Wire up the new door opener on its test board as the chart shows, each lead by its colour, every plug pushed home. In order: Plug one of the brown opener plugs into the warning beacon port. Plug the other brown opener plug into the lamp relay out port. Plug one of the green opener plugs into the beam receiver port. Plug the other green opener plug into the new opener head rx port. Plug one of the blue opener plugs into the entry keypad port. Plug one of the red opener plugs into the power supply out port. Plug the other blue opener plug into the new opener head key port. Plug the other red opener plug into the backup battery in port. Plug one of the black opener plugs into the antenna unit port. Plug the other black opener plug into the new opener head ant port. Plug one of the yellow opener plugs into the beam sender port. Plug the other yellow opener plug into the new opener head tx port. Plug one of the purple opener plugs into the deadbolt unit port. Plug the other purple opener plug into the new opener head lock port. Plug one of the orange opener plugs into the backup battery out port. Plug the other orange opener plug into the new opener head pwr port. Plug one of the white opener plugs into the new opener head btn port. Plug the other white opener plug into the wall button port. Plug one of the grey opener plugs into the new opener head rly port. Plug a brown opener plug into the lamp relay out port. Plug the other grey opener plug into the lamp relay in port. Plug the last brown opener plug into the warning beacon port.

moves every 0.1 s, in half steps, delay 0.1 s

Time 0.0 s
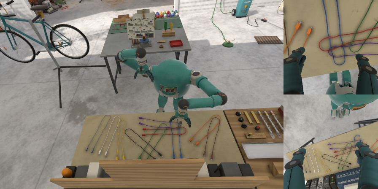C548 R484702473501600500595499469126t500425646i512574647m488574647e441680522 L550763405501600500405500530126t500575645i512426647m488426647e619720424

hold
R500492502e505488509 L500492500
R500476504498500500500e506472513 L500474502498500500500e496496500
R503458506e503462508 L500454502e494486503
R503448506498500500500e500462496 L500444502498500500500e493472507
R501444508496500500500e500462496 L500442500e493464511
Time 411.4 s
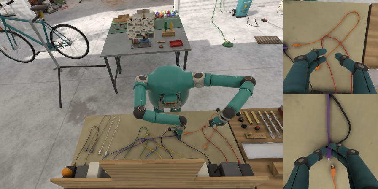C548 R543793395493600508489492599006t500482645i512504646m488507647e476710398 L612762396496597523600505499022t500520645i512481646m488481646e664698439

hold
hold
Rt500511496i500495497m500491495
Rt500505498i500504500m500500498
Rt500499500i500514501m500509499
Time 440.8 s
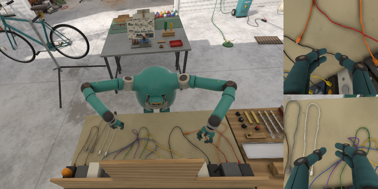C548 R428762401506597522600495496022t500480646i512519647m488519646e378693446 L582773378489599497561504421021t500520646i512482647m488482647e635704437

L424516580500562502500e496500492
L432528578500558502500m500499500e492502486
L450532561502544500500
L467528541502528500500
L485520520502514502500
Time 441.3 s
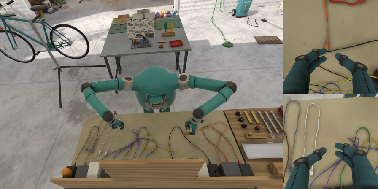C548 R428762401506597522600495497022t500480646i512519647m488519646e378693446 L565779398489599503514505401021t500520646i512481647m488481647e633706433

L496506506500504502500
hold
L500500500
hold
hold
L504520500500498498500
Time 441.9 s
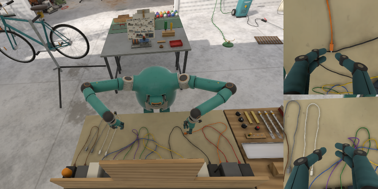C548 R428762401506597522600495497022t500480646i512519647m488519646e378693446 L563780399488599504510505401021t500520646i512481647m488481647e633706434

L508538502500496498500
L508544502500496498500
L506542502500498498500
L502540500
L500534500
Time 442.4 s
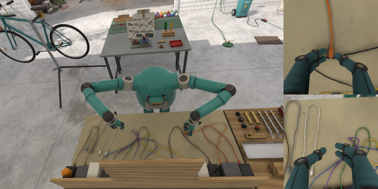C548 R428762401506597522600495497022t500480646i512519647m488519646e378693446 L565791400490599504513505401021t500520646i512481647m488481647e633711432

L500520500
Lt500501500
Lt500496501i500506500m500506500
hold
hold
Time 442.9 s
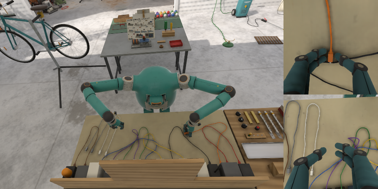C548 R428762401506597522600495496022t500480646i512519647m488519646e378693446 L565793400490599503513504401018t500518646i512483647m488483647e633712432

Lt500494500i500506500m500506500
Lt500494500i500506500m500506500
Lt500493500i500506500m500506500
Lt500497499i500502499m500502499
Lt500493496i500505497m500505497
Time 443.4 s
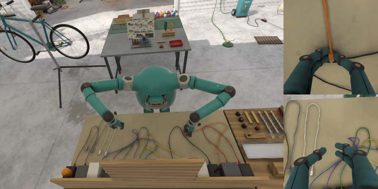C548 R428762401506597522600495497022t500480646i512519647m488519646e378693446 L565793399490599503513504401008t500515647i512489648m488489648e633712432

Lt500488494i500508496m500509496
Lt500485493i500510495m500510495
Lm500510496
hold
hold
L502482504t500481491i500514494m500514493
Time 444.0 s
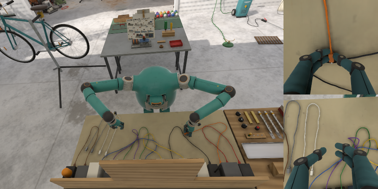C548 R428762401506597522600495497022t500480646i512519647m488519646e378693446 L565794399490599503513504401006t500513645i512491646m488490647e633712432

L500458502502498500500t500479490i500515493m500516493
L490440490500492500500
L478438481500484500500
L457442459500466500500e467482461
L436446440502450500500m500517492e450484439
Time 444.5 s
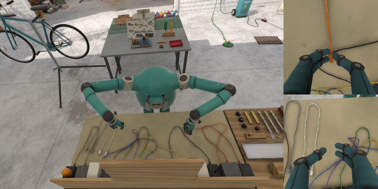C548 R428762401506597522600495497022t500480646i512519647m488519646e378693446 L562781396489599502523505403005t500512645i512491646m488489647e630707429

L424452428502442500500e436490428
L420462424500438500500e428494428
L418476422500436500500e424500432
L418490420500436500500e416500436
L418510420500434500500
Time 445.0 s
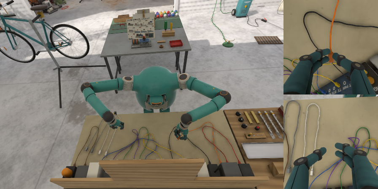C548 R428762401506597522600495497022t500480646i512519647m488519646e378693446 L540770375490599498572506431005t500512645i512491646m488489647e609705409

L420524420498436500500
L428532422498442500500
L438534428498450500500
L456532437498464500500
L475530447498478500500
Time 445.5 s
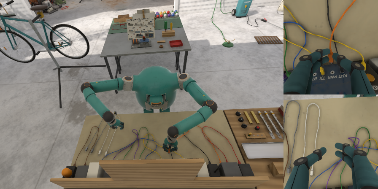C548 R428762401506597522600495497022t500480646i512519647m488519646e378693446 L520778354493600493597505478005t500512645i512491646m488489647e585711398

L489528452498490500500
L495524458498496502500e472514493
L499516476
hold
L500500500
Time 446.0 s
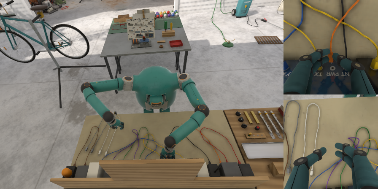C548 R428762401506597522600495497022t500480646i512519647m488519646e378693446 L518783344493599492599505485005t500512645i512491646m488489647e579715396

hold
hold
hold
hold
L502498492
L504498484500500498500
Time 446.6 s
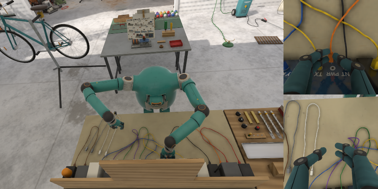C548 R428762401506597522600495497022t500480646i512519647m488519646e378693446 L518783344493599492599506485005t500512645i512491646m488489647e578715396

L502500482
L500500484
L500502488
L500502490
L500502490
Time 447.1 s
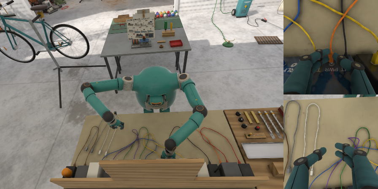C548 R428762401506597522600495497022t500480646i512519647m488519646e378693446 L518783340494600492599505485005t500512645i512491646m488489647e575716395

L500500488
L499500480
L499500474
L499500476
hold
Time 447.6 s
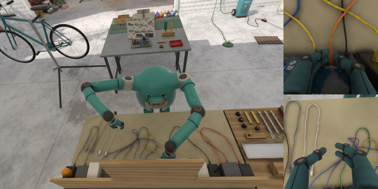C548 R428762402506597522600495497022t500480646i512519647m488519646e378693446 L518783337494600493599505485005t500512645i512490646m488490646e572717395

hold
L500500494
L500500502m500516493
L500500502t500486493i500510495m500511495
Lt500497498i500500499m500501498
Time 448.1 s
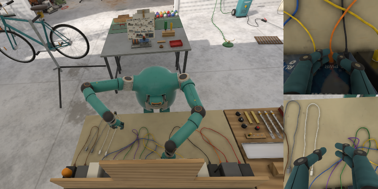C548 R428762401506597522600495497022t500480646i512519647m488519646e378693446 L518783337494600492599505485005t500513645i512490646m488489647e573716395

Lt500505501i500493501m500494500
Lt500506501i500492501m500493500
Lt500506501i500492501m500494501
Li500496500m500497500
L500502502t500501500i500499500
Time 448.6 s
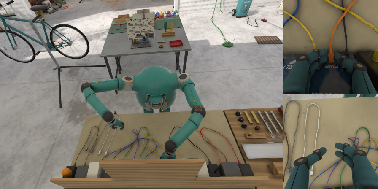C548 R428762401506597522600495496022t500480646i512519647m488519646e378693446 L518783337494599492599505485020t500519646i512482647m488482647e573716395

hold
Li500501500
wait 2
R488506482496504500500 L500480504
R471512463490506500500 L500460514
R457520445484510502500 L503454540e534464507
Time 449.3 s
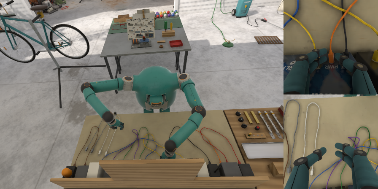C548 R426763399506598520600495495022t500480646i512519647m488519646e378694447 L518780338494599492599505485020t500519646i512483647m488482646e575714395

R446526429480514503500 L510460564e552462513
R440528421478514503500 L538470575506498500500e570468518
R436530416476514503500 L566476580510496500500i500499500
R440530417476514505500e506508486 L584482576514494498500
R444524425478514505500 L592482570514496498500
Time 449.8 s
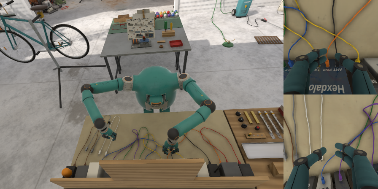C548 R410770378506600501598494483022t500480646i512519647m488519646e378696444 L528771357494600495599505487020t500519646i512482647m488482646e596706402

R456518441482512504500 L594486568516496500500
R469514459488508504500 L596486570516496500500
R485504478492504502500 L596484568516496498500
R496500494 L596484568516494498500e572482562
L596486568516494500500
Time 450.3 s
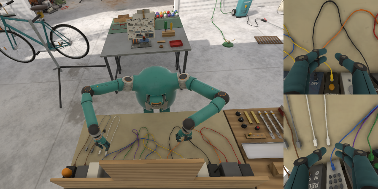C548 R401774366503599489597495476022t500480646i512519647m488519646e379698442 L554767376496600508600505492020t500519646i512482647m488482646e619702417

L594486568514496500500t500501500m500499500
R500500500 L590486564514496498500
L583486558514496498500
L565490546512496500500
L545494531508498500500
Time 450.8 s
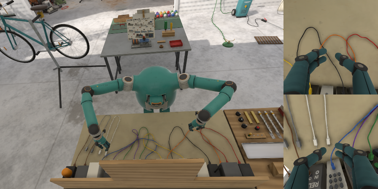C548 R401774366502599488597495476022t500480646i512519647m488519646e379698442 L578763394496598520600505498021t500520646i512482647m488481646e634700437

L522496515
hold
L500500500
hold
R500504500
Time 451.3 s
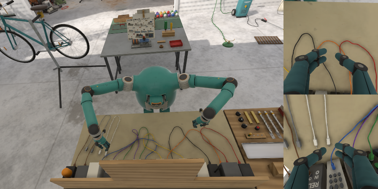C548 R401774366502599488597495476022t500480646i512519647m488519646e379698442 L583762397496597522600505498022t500520646i512482647m488481646e635699439

R498528500500498500500
R494554498
R492566498502498498500
R494566498
R498558500500498500500
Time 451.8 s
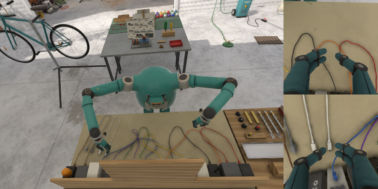C548 R400788365503599490597494478022t500480646i512519647m488519646e379703439 L583762397496597522600505498022t500520646i512482647m488481646e635699439

R500546500e506508488
R500526500e504502494
hold
Rt500505500i500495500m500495500
hold
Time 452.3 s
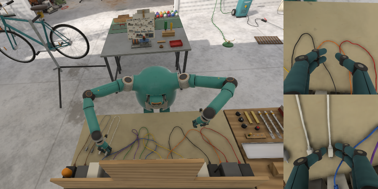C548 R399793365503599489598495478020t500481645i512518647m488518647e380704438 L583762397496597522600505498022t500520646i512482647m488481646e635699439

Ri500495500m500495500
Rt500505500i500495500m500495500
Ri500495500m500495500
Rt500504500i500495500m500495500
Rt500499500i500495500m500500499
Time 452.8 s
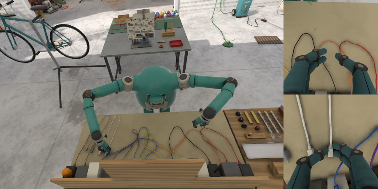C548 R399793365503599489598495478009t500486646i512511647m488512647e380704438 L583762397496597522600505498022t500520646i512482647m488481646e635699439

Rt500501499i500499499m500498499
Rt500506498i500495498m500494498
Rt500512496i500492497m500490497
Rt500515495i500490496m500489496
hold
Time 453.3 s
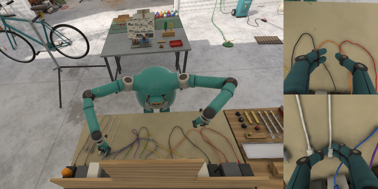C548 R399793365503599489598495478006t500486645i512509647m488511647e380704438 L583762397496597522600505498022t500520646i512482647m488481646e635699439

hold
hold
R500482500t500519491i500486493m500485493
R504458500t500521490i500485493m500483493
R516442498i500484492m500483492
R534440497500498500500
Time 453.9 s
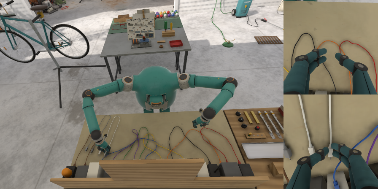C548 R400787365503599489597495478005t500487645i512509646m488511647e379702439 L583762397496597522600505498022t500520646i512482647m488481646e635699439

R566448494500494500500t500520489
R596460490500492500500e525478469
R610464487502490500500
R614466487502490500500
R616470489502490498500
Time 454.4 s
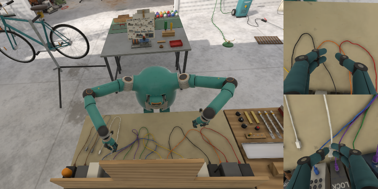C548 R423775363504599490599495485005t500488645i512509646m488511647e386697431 L583762397496597522600505498022t500520646i512482647m488481646e635699439

R618478489502490498500e553486447
R620484485500490500500e563486442
R620492485500490500500e567494442
R620504487500490498500e573502442
R618510485500490498500e579502446
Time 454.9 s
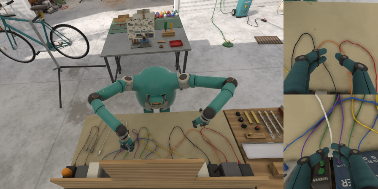C548 R456770359505599491600495495005t500488645i512509646m488511647e404695415 L583762397496597522600505498022t500520646i512482647m488481646e635699439

R616514485500490500500e585510448 L500500500
R616524485500490500500e589520450
R612524483500492498500e589522458
R600526481500492500500e585526466
R575526472500494500500e573528474
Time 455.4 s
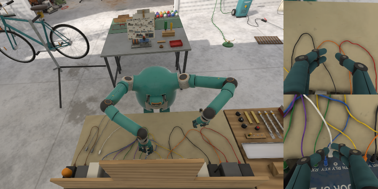C548 R488776355506600492600495503005t500488645i512509646m488511647e429699402 L583762397496597522600505498022t500520646i512482647m488481646e635699439

R549530465500496498500e558532481
R523526461
R507522462
R501516476
hold
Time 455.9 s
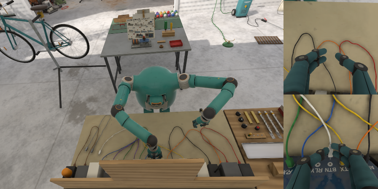C548 R497783346506600493600494506005t500488645i512509646m488511647e440707399 L583762397496597522600505498022t500520646i512482647m488481646e635699439

hold
hold
hold
hold
R500498492500500502500
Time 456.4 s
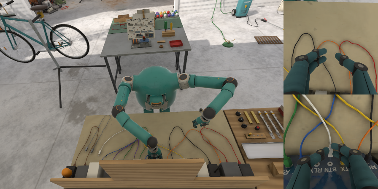C548 R497783345506599492600494506005t500488645i512509646m488511647e439707399 L583762397496597522600505498022t500520646i512482647m488481646e635699439

R500498486
R500498484500500502500
R498500486
R500502488
R500504488
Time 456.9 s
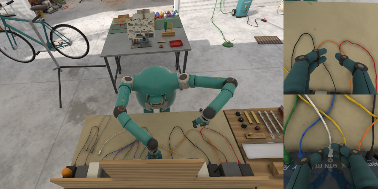C548 R497782341505600492600495506005t500488645i512509646m488511647e443709398 L583762397496597522600505498022t500520646i512482647m488481646e635699439

R500502488
R500500488
R499500478
R499500468
R497500474
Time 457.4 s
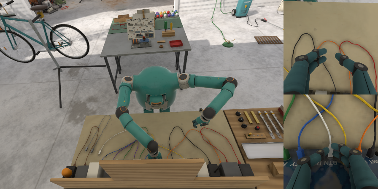C548 R497783338505600493600495507005t500488645i512509646m488511647e447711398 L583762398496597522600505498022t500520646i512482647m488481646e635699439

hold
hold
R498498482
R497496480
hold
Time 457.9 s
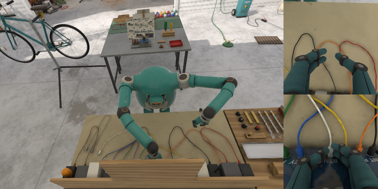C548 R497782337505600494600496507005t500488645i512509646m488511647e448712398 L583762398496597522600505498022t500520646i512482647m488481646e635699439

R497498480
R497500480
R497504480
R497502480
R497500480
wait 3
R500500492
R500500502t500519491
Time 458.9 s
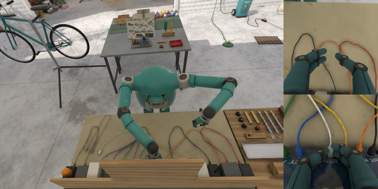C548 R497782337505600494600496507005t500488644i512509646m488511647e447712398 L583762398496597522600505498022t500520646i512482647m488481646e635699439

R500500502t500514494i500490495m500488495
Rt500503498i500501498m500498498
Rt500495501i500508501m500505500
Rt500493501i500509501m500506500
Rt500493501i500508501m500506500
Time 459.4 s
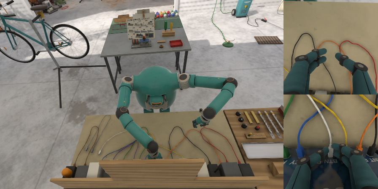C548 R497782338505600492600496506011t500485645i512513646m488514647e446711398 L583762397496597522600505498022t500520646i512482647m488481646e635699439

Rt500496500i500504500m500503500
Rt500499500i500501500
Rt500501500
Rm500499500
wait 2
R500480506e494480504
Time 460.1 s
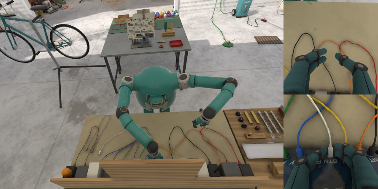C548 R497782338505600492600495506019t500481645i512518647m488517647e446711398 L583762397496597522600505498022t500520646i512482647m488481646e635699439

R500460518e484464506
R497454542e462454511
R486462562500502500500
R447474557500506500500
R409488546500508500500m500501500
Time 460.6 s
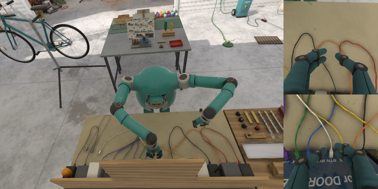C548 R492773349505599491600496504019t500481645i512518647m488517647e433700401 L583762397496597522600505498022t500520646i512482647m488481646e635699439

R387494533500510500500e395478537
R381498523500510500500e405482540
R382498519500510500500e411490544
R382500519502510500500t500499500e415496548
R380500517500510500500e421498552
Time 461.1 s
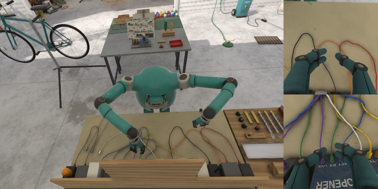C548 R460772356504599490600495495020t500481645i512518647m488518647e406696413 L583762397496597522600505498022t500520646i512482647m488481646e635699439

R380502517500512500500e427498556
R380498517500512500500
R382502519500510502500i500501500
R384498519500510502500
R382500519500510502500e453498559
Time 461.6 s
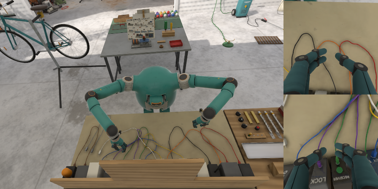C548 R430772361503599489599495485021t500480646i512518647m488518647e390696427 L583762397496597522600505498022t500520646i512482647m488481646e635699439

R380500517498510500500
R382500517498512500500m500501500
R388504521500512502500
R398508521500508502500
R420510516500506500500
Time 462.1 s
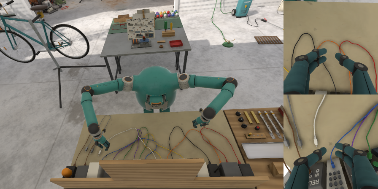C548 R396773367502599488597495475022t500480646i512519647m488519647e377698445 L583762397496597522600505498022t500520646i512482647m488481646e635699439

R446510511500506500500
R472508507
hold
hold
hold
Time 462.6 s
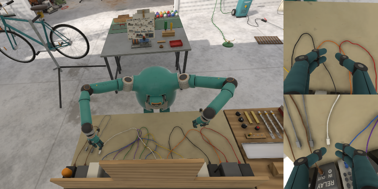C548 R388774369502599488596495472022t500480646i512519647m488519647e376699448 L583762397496597522600505498022t500520646i512482647m488481646e635699439

hold
R498526500
R494554498500498500500e506510486
R492568498502498500500e506514482
R492566498e504518484
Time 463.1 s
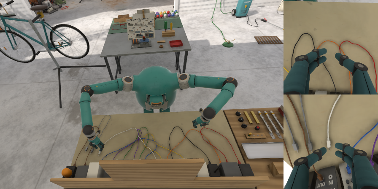C548 R387784368502599489596495473022t500480646i512519647m488519647e376701445 L583762397496597522600505498022t500520646i512482647m488481646e635699439

R496560500e502520488
R498544500500498500500e502512492
R500524500
hold
hold
